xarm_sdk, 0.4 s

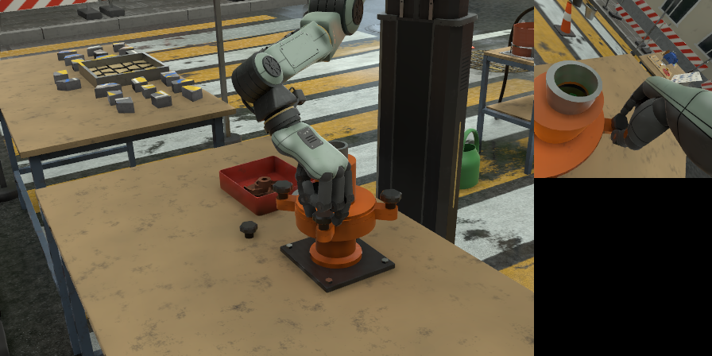R 725 273 942, 1 0 -100, -2 100 0, 21, tips 20 28 149, 20 84 150, 8 52 90, -13 48 80. Base. Camera 1483 853 1440, -66 -62 -41, -67 74 -5
arm.set_servo_cartesian([725.1, 272.8, 941.8, -179.9, 0.3, -179.0])
arm.set_gripper_position(154)
arm.move_thumb(19.6, 28.1, 148.8)
arm.move_index(19.8, 84.1, 150.0)
arm.move_middle(8.3, 52.0, 89.6)
arm.move_ring(-13.4, 48.4, 79.7)
base.move(0.0, 0.0, 0.0)

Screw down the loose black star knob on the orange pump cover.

arm.set_servo_cartesian([725.1, 273.0, 941.7, -179.9, 0.3, -179.0])
arm.set_gripper_position(21)
arm.move_thumb(23.7, 64.7, 135.7)
arm.move_index(25.9, 48.5, 136.9)
arm.move_middle(8.3, 51.0, 85.6)
arm.move_ring(-13.4, 48.4, 75.7)
base.move(0.1, 0.0, 0.0)
